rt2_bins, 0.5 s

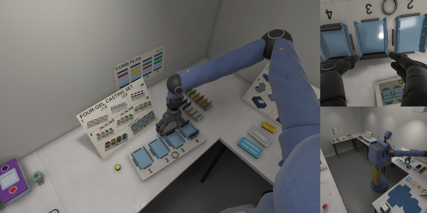R 647 -254 64, -2 0 -100, 16 99 0, 87, tips 0 -53 177, 15 51 179, -15 62 178. Base. Camera 196 169 1001, 51 -38 -77, -55 -83 5

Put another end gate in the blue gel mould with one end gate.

0 135 117 160 127 127 130 106 128 128 127 128 127 127 128 121 128 128 128 128
